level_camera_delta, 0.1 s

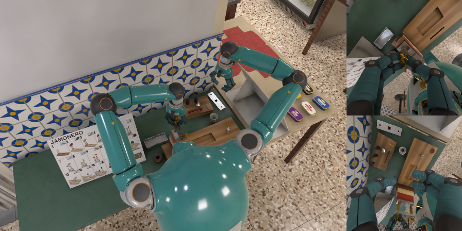R 228 989 869, -1 100 0, 74 1 -67, 29, tips 0 -23 129, 12 23 131, -12 22 130. L 4 1050 692, 0 100 0, 92 0 -39, 6, tips 0 13 144, 12 -12 146, -12 -8 144. Base. Camera 1336, -1 82 57, 100 1 0

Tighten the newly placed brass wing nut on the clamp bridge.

R500500500500500500499t500500500i500500500m500500500 L499500501500557500494t500478489i500517492m500511495 B500500500
